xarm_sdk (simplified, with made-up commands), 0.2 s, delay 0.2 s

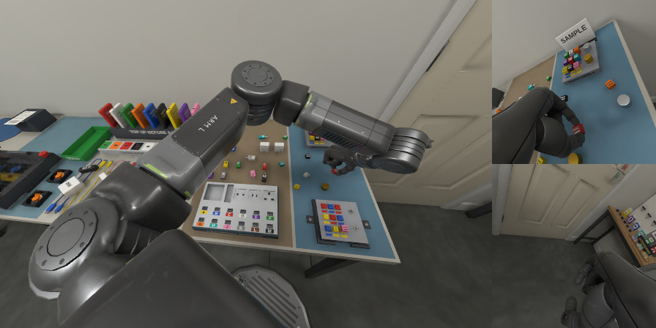R 360 -457 122, 0 0 -100, 98 -20 0, 10, tips 18 29 107, 18 65 108, 7 43 74, -10 40 66, -21 39 59. L 530 31 53, 0 0 -100, -61 -79 0, 3, tips 15 -34 125, 16 -60 125, 6 -44 67, -10 -41 60, -21 -40 54. Base. Head 37 46. Camera 112 46 499, 47 42 -77, 60 -80 -7
right.set_servo_cartesian([360.5, -457.3, 122.2, -180.0, 0.2, 78.4])
right.set_gripper_position(92)
right.move_thumb(17.7, 28.7, 106.8)
right.move_index(17.5, 64.7, 107.6)
right.move_middle(6.5, 43.5, 74.1)
right.move_ring(-10.0, 40.4, 66.3)
right.move_little(-21.1, 39.2, 59.3)
left.set_servo_cartesian([530.3, 30.6, 53.2, -180.0, 0.1, -37.5])
left.set_gripper_position(30)
left.move_thumb(14.8, -33.6, 124.5)
left.move_index(16.0, -60.2, 125.2)
left.move_middle(6.4, -43.8, 66.5)
left.move_ring(-10.1, -40.7, 59.8)
left.move_little(-21.2, -40.0, 54.2)
base.move(0.0, 0.0, 0.0)
head.move(37.3, 45.8)

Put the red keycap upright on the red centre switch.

right.set_servo_cartesian([359.7, -457.5, 122.4, -180.0, 0.1, 78.4])
right.set_gripper_position(95)
right.move_thumb(17.7, 28.8, 106.7)
right.move_index(17.4, 64.5, 107.6)
right.move_middle(6.5, 43.6, 74.3)
right.move_ring(-10.1, 40.6, 66.3)
right.move_little(-20.8, 39.1, 59.2)
left.set_servo_cartesian([415.9, -8.7, 75.0, -180.2, 0.0, -54.2])
left.set_gripper_position(0)
left.move_thumb(15.2, -40.3, 122.8)
left.move_index(16.7, -54.0, 123.6)
left.move_middle(6.3, -43.8, 66.3)
left.move_ring(-10.4, -41.0, 59.5)
left.move_little(-20.7, -39.9, 54.3)
base.move(0.0, 0.1, 0.0)
